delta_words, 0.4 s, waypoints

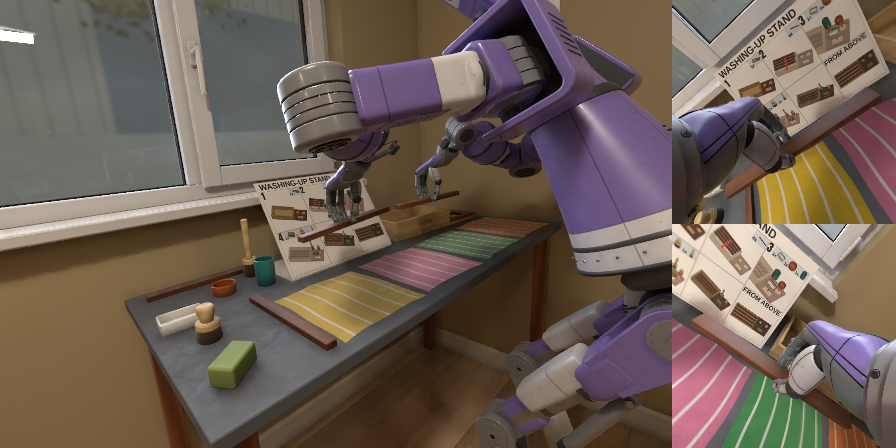R 281 157 1028, 1 100 0, -66 1 76, 19, tips 15 27 124, 21 61 125, 4 61 125, -12 60 122. L 16 157 799, 0 100 0, 65 0 -76, 20, tips 14 -28 125, 21 -62 125, 4 -63 125, -12 -61 121. Base. Camera 329, -2 21 98, 100 8 0

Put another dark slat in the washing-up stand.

R right 0 close 15t500516495i500491498m500494497r500497499 L right 0 close 15t500487496i500508498m500503499r500502499 B512439499
